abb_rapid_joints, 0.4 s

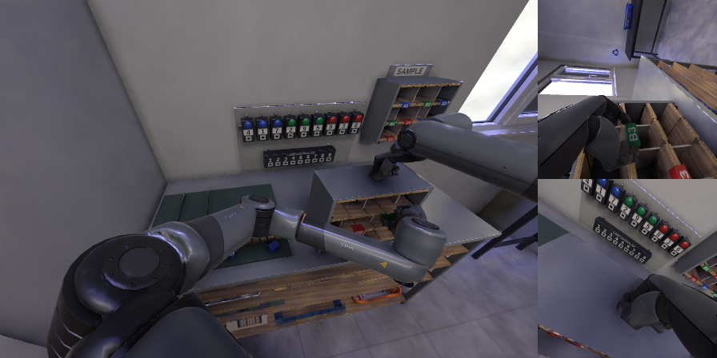R joints 101 32 -89 67 104 -56 15, 687 34 280, -14 -7 -99, 76 63 -16, 0, tips 37 66 99, 25 46 63, 6 40 65, -13 37 59. L joints 59 22 -69 93 0 -82 32, 637 -38 200, 52 52 -68, -78 61 -14, 16, tips 16 -24 123, 26 -69 124, 6 -45 63, -14 -43 56. Torso joints 726. Base. Head 37 38. Camera 112 51 644, 64 47 -61, 60 -80 0
T_ROB_R: MoveAbsJ [100.6,32.3,-89.1,66.6,103.6,-56.2,14.8], vmax, fine, tool0;
T_ROB_R: g_MoveTo 0.0;
T_ROB_R: Set_thumb [36.7,66.0,99.0];
T_ROB_R: Set_index [25.1,45.7,63.2];
T_ROB_R: Set_middle [5.6,40.2,64.8];
T_ROB_R: Set_ring [-13.0,37.5,59.3];
T_ROB_L: MoveAbsJ [58.5,22.0,-69.5,92.8,-0.2,-81.9,32.0], vmax, fine, tool0;
T_ROB_L: g_MoveTo 16.0;
T_ROB_L: Set_thumb [15.9,-24.5,123.1];
T_ROB_L: Set_index [25.5,-69.0,124.1];
T_ROB_L: Set_middle [5.6,-44.8,63.3];
T_ROB_L: Set_ring [-13.6,-42.8,55.9];
Set_torso [725.7];
Set_base [0.0,0.0,0.0];
Set_head [36.7,38.0];

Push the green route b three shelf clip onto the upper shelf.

T_ROB_R: MoveAbsJ [99.3,29.3,-90.2,63.2,103.8,-57.7,13.2], vmax, fine, tool0;
T_ROB_R: Set_thumb [35.8,51.9,113.0];
T_ROB_R: Set_index [25.1,46.9,63.3];
T_ROB_R: Set_middle [5.6,39.9,64.9];
T_ROB_R: Set_ring [-13.4,37.5,59.8];
T_ROB_L: MoveAbsJ [59.2,21.0,-69.4,90.2,0.6,-82.2,31.7], vmax, fine, tool0;
T_ROB_L: g_MoveTo 1.1;
T_ROB_L: Set_thumb [18.2,-38.2,120.2];
T_ROB_L: Set_index [24.6,-57.6,121.1];
T_ROB_L: Set_middle [5.6,-44.8,63.2];
T_ROB_L: Set_ring [-13.5,-42.8,55.8];
Set_torso [724.5];
